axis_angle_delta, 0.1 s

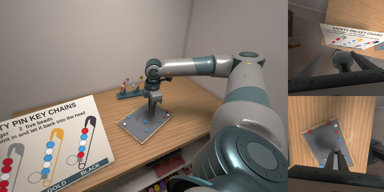R 434 -478 892, 0 0 -100, -85 52 0, 14. L 514 94 1172, 0 0 -100, 0 -100 0, 128. Base. Head -48 37. Camera 113 -66 1402, 54 -59 -60, -74 -67 0

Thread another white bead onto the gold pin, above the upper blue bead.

right position: 3.2 -1.4 5.3; rotation: -0.25 0.95 0.20 0.3; gripper: 1.1
left position: 0.0 0.0 0.0; rotation: -0.79 -0.61 0.03 0.1
base: 0.0 0.0 0.0
